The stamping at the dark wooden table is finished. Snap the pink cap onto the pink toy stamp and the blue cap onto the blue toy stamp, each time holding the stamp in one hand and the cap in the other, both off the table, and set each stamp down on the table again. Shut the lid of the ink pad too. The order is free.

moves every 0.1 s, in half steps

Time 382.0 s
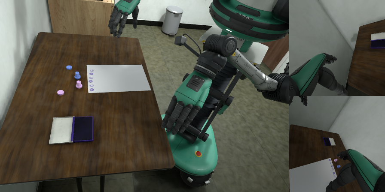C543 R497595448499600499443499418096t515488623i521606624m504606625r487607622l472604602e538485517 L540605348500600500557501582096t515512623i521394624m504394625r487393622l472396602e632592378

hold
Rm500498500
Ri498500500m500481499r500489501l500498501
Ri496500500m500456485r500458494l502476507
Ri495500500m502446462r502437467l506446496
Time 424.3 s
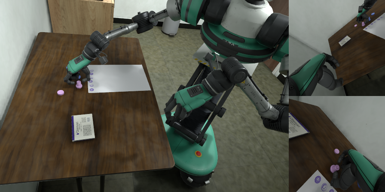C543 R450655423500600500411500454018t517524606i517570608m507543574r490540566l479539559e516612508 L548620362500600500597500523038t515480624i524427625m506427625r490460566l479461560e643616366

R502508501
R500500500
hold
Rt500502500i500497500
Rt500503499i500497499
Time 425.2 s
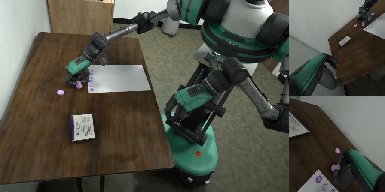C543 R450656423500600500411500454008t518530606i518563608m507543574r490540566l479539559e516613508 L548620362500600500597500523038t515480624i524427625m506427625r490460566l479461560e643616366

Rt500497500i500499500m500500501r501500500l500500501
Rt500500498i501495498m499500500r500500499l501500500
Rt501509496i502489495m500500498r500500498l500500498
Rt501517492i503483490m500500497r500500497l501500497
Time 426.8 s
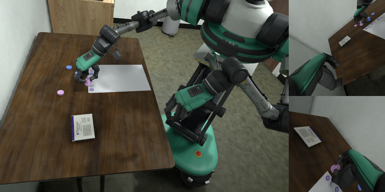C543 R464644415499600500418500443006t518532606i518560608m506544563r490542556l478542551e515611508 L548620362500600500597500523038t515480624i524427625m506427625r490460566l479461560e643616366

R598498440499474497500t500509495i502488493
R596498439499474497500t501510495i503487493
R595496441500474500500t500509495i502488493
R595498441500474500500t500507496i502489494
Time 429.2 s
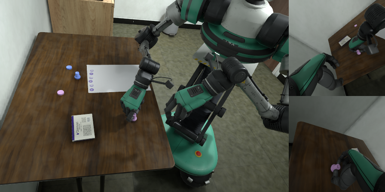C543 R513657384500600500451500413009t519529607i518562608m506545562r490543556l478542551e523625490 L548620362500600500597500523038t515480624i524427625m506427625r490460566l479461560e643616366

Rt499496500i499504500
Rt499498499i499504500m500499504r500499502l500499501
Rm500499506r500498506l500499503
Rm500500506r500499504l501497504
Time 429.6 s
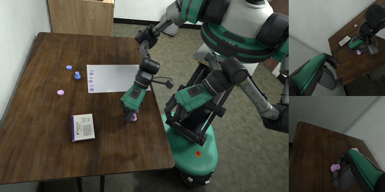C543 R513657384500600500451500413014t518527606i517566608m506544567r490541559l478541553e523625490 L548620362500600500597500523038t515480624i524427625m506427625r490460566l479461560e643616366

R500494500t500498500i500503500m500500506r500497504l501499505e494494499
R500478500t499494501i499506500m500500505r500498504
R496458500m500499504l500500503
R481444505500504500500r500500502
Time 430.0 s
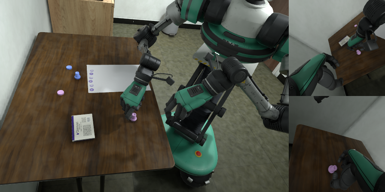C543 R512651385500600500451500413022t517521607i517572608m506543573r490539564l478539558e521623490 L548620362500600500597500523038t515480624i524427625m506427625r490460566l479461560e643616366

R462440512500508500500t500499500r500500502l500500502 L497502503
R433460524501514498500m500500501 L478516517
R410486531501518498500r500501501 L453530532
R398500535500522500500r500501501 L437542545
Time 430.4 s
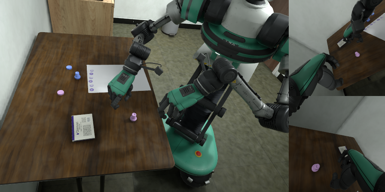C543 R497644390501600500442500419022t517521607i517573608m506543574r490540565l478539559e517619491 L542624366500600500597500523038t515480624i524427625m506427625r490460566l479461560e640617368

R398502535500522500500 L429546550e458494510
R400502535500522500500 L428550552e457490510
R400502535501522503500 L429548550
R401500533501522503500 L428548552
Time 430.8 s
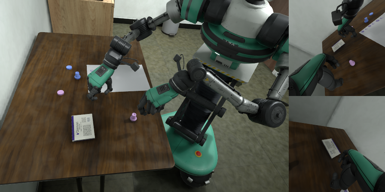C543 R478645396501600500431500428022t517521607i517573608m506543574r490540566l478539559e514616495 L528633375501600500597499523038t515480624i524427625m506427625r490460566l479461560e630616372

R401500533499522502500 L431546549
R400500535500522500500 L443538541
R400500535500522500500 L460528528
R401500533501522503500 L478514515
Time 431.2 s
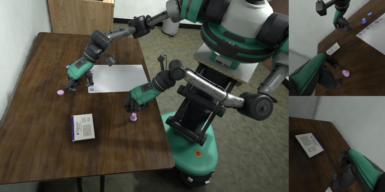C543 R454645404501600500419501441022t517521607i517573608m506543574r490540566l478539559e512613494 L516642384501600500597499523038t515480624i524427625m506427625r490460566l479461560e621616379

R406500531501520503500
R421500527499516502500
R443500521499512502500
R469500511501508503500
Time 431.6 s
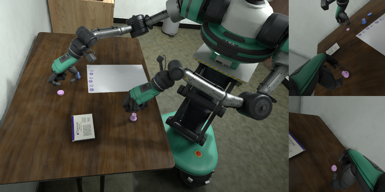C543 R439645410501600499413500450022t517521607i517573608m506543574r490540566l478539559e509611491 L515642384500600500597500523038t515480624i524427625m506427625r490460566l479461560e621616379

hold
hold
R503498499500500500500
R500502500 L500504500
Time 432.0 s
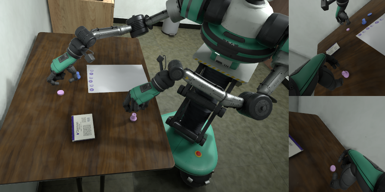C543 R439645410500600500413500451022t517521607i517573608m506543574r490540566l478539559e509611491 L515642384500600500597500523038t515480624i524427625m506427625r490460566l479461560e621616379

R486520503 L497526503
R474542504 L493552506
R472554503 L494558504
R480554502 L499548502
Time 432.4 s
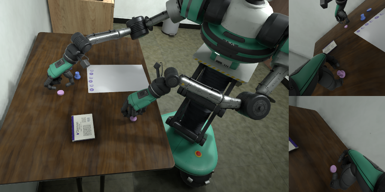C543 R434654410501600500413501451022t517521607i517573608m506543574r490540566l478539559e509612488 L514652385500600500597500523038t515480624i524427625m506427625r490460566l479461560e621618381

R488544502 L502526501
R497534501 L502510501
R501522503
R501516503
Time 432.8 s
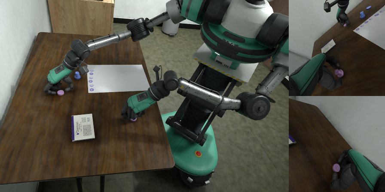C543 R433661410500600500413500451022t517521607i517573608m506543574r490540566l478539559e510613487 L514654385500600500597500523038t515480624i524427625m506427625r490460566l479461560e622619382

R500510500
hold
Ri500501500
hold
Rt500502500i500498501 Lt500497500i500503500m500502500
R502498501t500503499i500497500m500500499 Lt500496500i500502500r500500499l500500499
